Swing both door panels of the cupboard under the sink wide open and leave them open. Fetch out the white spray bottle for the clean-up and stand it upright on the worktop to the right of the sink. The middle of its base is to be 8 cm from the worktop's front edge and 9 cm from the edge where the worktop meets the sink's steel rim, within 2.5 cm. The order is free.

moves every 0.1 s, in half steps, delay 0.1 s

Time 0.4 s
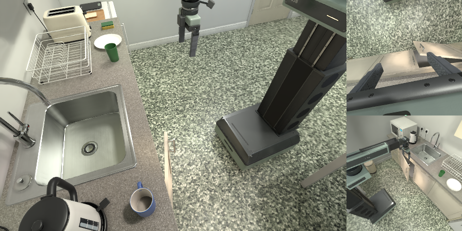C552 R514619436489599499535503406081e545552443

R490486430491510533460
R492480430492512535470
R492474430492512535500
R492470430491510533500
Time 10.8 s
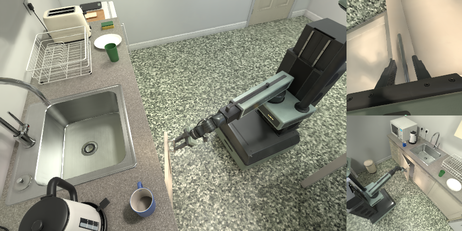C552 R494760393428568492511500401040e563714411

R492498500
R498498498
R500498498500500500460
hold
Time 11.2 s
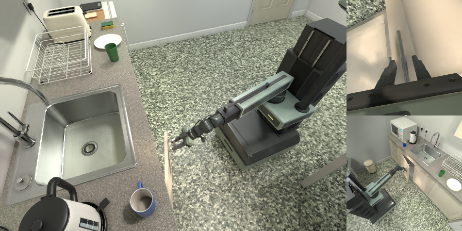C552 R493760392427568492511500401040e562714411

hold
hold
hold
hold
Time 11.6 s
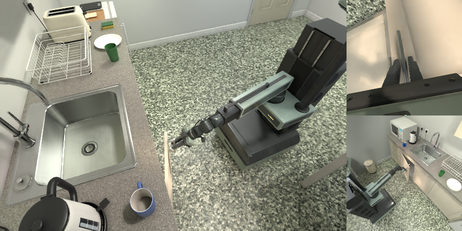C552 R493760392427568492511500401011e562714411

hold
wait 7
R513500501500502498500
R529500500500506498500
R547500498500508498500
